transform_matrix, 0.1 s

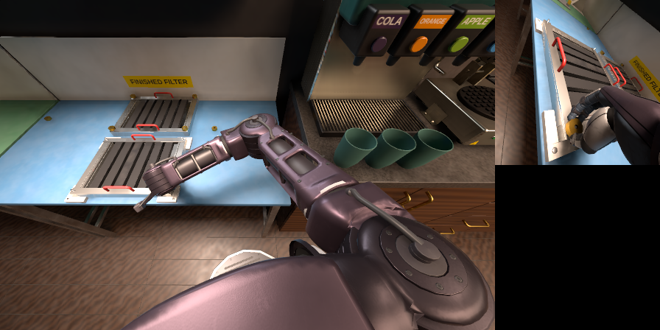R 452 161 46, 0 0 -100, 90 44 0, 15, tips 4 26 103, 22 49 105, 5 56 105, -9 35 47, -18 34 43. Base. Head -20 56. Camera 117 -23 573, 53 -19 -83, -34 -94 0
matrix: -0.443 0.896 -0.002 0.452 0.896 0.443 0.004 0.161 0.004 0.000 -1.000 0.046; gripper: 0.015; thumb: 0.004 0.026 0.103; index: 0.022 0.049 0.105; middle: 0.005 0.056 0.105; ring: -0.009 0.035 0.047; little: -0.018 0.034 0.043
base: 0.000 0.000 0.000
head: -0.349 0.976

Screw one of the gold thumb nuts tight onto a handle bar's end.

matrix: -0.433 0.901 -0.003 0.454 0.901 0.433 -0.002 0.159 0.000 -0.003 -1.000 0.046; gripper: 0.000; thumb: 0.012 0.036 0.100; index: 0.020 0.044 0.103; middle: 0.005 0.049 0.102
head: -0.347 0.975
